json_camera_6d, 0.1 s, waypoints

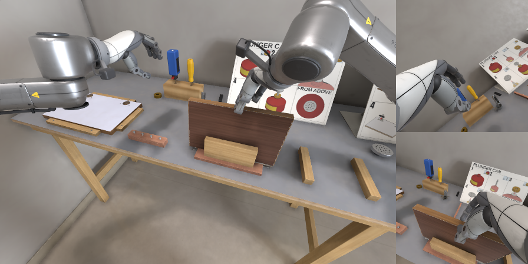R 107 -71 471, -36 62 70, 31 -63 71, 4, tips 17 36 122, 18 65 124, 7 48 73, -11 45 64. L -138 -202 520, 36 20 91, -40 92 -4, 47, tips 13 -19 134, 25 -83 135, 6 -83 135, -11 -83 131. Base. Camera 452, 0 -76 -65
{"right": {"position": [0.107, -0.071, 0.471], "rotation": [-0.881, -0.473, -0.037, 0.308, -0.629, 0.713], "gripper": 0.004, "thumb": [0.017, 0.036, 0.122], "index": [0.018, 0.065, 0.124], "middle": [0.007, 0.048, 0.073], "ring": [-0.011, 0.045, 0.064]}, "left": {"position": [-0.138, -0.202, 0.520], "rotation": [0.845, 0.349, -0.404, -0.398, 0.916, -0.041], "gripper": 0.047, "thumb": [0.013, -0.019, 0.134], "index": [0.025, -0.083, 0.135], "middle": [0.006, -0.083, 0.135], "ring": [-0.011, -0.083, 0.131]}, "base": [0.000, 0.000, 0.000]}

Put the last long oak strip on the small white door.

{"right": {"position": [0.107, -0.074, 0.468], "rotation": [-0.881, -0.473, -0.030, 0.307, -0.618, 0.723], "gripper": 0.005, "thumb": [0.017, 0.035, 0.122], "index": [0.018, 0.067, 0.124], "middle": [0.007, 0.047, 0.073], "ring": [-0.011, 0.044, 0.065]}, "left": {"position": [-0.139, -0.202, 0.520], "rotation": [0.845, 0.351, -0.402, -0.400, 0.915, -0.042], "gripper": 0.048, "thumb": [0.014, -0.019, 0.134], "index": [0.025, -0.082, 0.135], "middle": [0.006, -0.083, 0.135], "ring": [-0.011, -0.083, 0.131]}, "base": [0.000, -0.001, 0.000]}
